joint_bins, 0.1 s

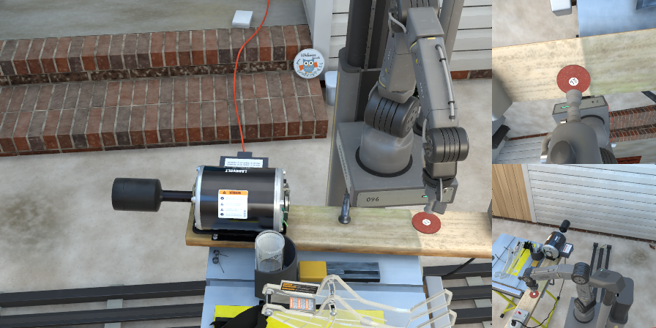R joints 38 1 38 116 -1 64 1, 428 2 994, 0 0 -100, 0 -100 0, 40. Torso joints 394. Base. Camera 1394 -444 2090, -72 3 -69, 6 100 -2

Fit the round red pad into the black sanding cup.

128 128 128 129 128 127 128 255 128 128 128 128
